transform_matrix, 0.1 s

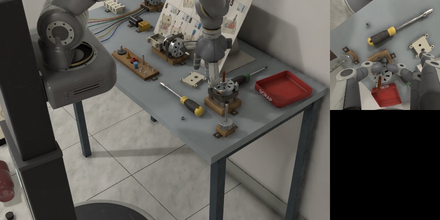R 506 -8 100, 0 0 -100, 37 93 0, 8, tips 0 -18 158, 30 99 175, 0 14 160, -30 98 175. Camera -217 -1133 1046, 34 70 -62, 88 -47 -4
matrix: -0.930 0.367 0.001 0.506 0.367 0.930 0.001 -0.008 0.000 0.001 -1.000 0.100; gripper: 0.008; thumb: 0.000 -0.018 0.158; index: 0.030 0.099 0.175; middle: 0.000 0.014 0.160; ring: -0.030 0.098 0.175

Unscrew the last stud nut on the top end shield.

matrix: -0.642 0.767 0.000 0.506 0.767 0.642 0.000 -0.009 0.000 0.000 -1.000 0.100; gripper: 0.009; thumb: 0.000 -0.019 0.158; index: 0.030 0.102 0.173; ring: -0.030 0.101 0.173
